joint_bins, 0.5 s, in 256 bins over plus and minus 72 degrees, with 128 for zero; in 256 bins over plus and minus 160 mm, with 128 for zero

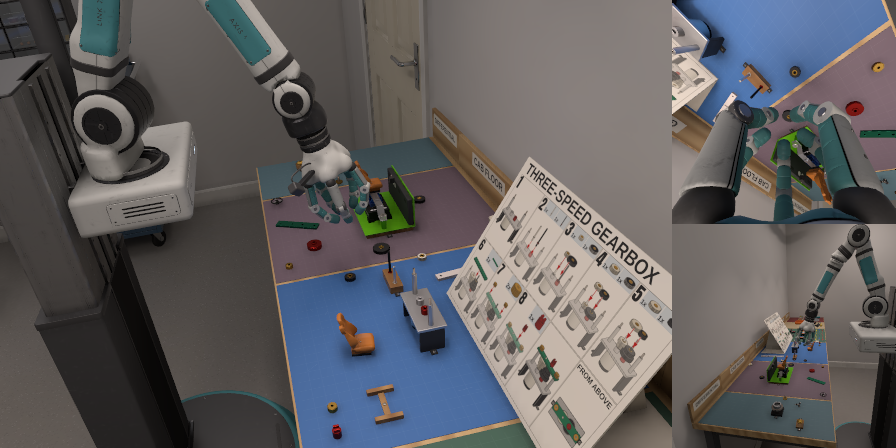R joints 12 11 141 3 13 -99, 450 -78 148, 26 -5 -96, 10 99 -2, 34, tips 0 -25 147, 24 -8 147, 15 21 146, -15 20 146, -24 -8 147. Torso joints 771. Base. Camera 313 -1048 709, 10 85 -52, 98 -18 -11

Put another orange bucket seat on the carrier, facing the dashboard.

153 132 127 129 124 181 55 128 128 128 128 128 128 128 128 128 128 128 128 128 128 128 128 128 128 128
